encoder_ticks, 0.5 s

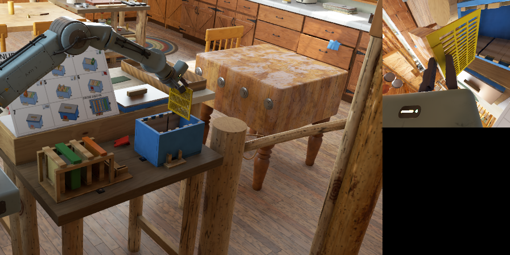R joints -1 51 -2 65 -3 18 -95, 851 -9 275, 74 -2 -67, -67 0 -74, 19. Torso joints 581. Base. Camera -177 -1152 852, 63 65 -43, 75 -65 10
2040,2633,2023,2793,2012,2248,969,19,581,0,0,2048

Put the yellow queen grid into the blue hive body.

2038,2639,2020,2801,2016,2226,977,13,581,0,0,2048
